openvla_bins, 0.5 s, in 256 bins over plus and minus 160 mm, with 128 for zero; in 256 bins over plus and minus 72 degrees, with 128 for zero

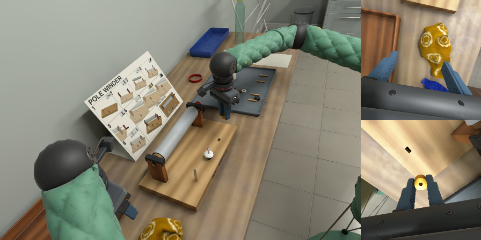R 169 -21 955, 14 76 63, -53 -48 70, 21. L -143 188 555, 15 55 82, 88 30 -36, 82. Base. Camera 732, -13 -76 -63

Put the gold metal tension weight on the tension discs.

79 179 62 128 128 128 1 128 128 128 128 128 128 190 128 128 128
